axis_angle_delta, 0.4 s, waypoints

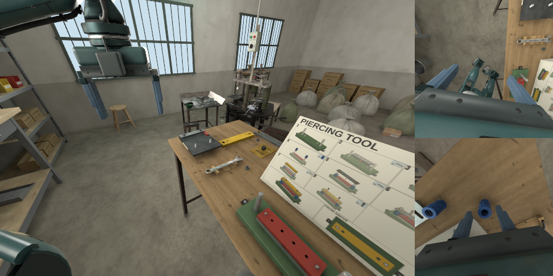R 388 -584 62, 1 1 -100, -91 -41 -1, 52. L 368 257 361, 1 0 -100, 46 -89 0, 110. Base. Camera 116 21 473, 83 20 -53, 23 -97 0

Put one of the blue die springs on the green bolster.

right position: -0.2 0.2 -1.6; rotation: 0.18 0.72 0.67 0.2
left position: 0.1 0.0 -0.1
base: 0.0 0.0 0.0
